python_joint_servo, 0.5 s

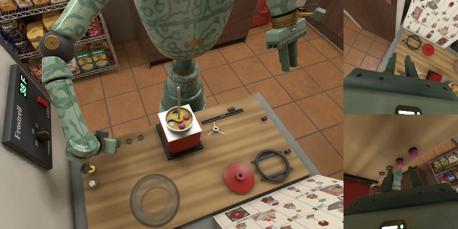R joints 63 54 -95 56 139 -100 -122, 368 -442 68, -42 26 -87, -52 -85 0, 41. L joints 122 32 -127 126 87 -82 -44, 452 167 321, 55 13 -82, 22 -97 0, 24. Torso joints 505. Base. Camera 787 -321 792, -53 16 -84, 34 94 -4
right.servo_j([1.101, 0.938, -1.661, 0.970, 2.421, -1.738, -2.125])
right.gripper.move(0.041)
left.servo_j([2.123, 0.562, -2.208, 2.206, 1.525, -1.436, -0.772])
left.gripper.move(0.024)
torso.move(0.505)
base.move(0.000, 0.000, 0.000)

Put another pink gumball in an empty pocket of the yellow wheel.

right.servo_j([1.036, 0.911, -1.650, 0.955, 2.379, -1.667, -2.165])
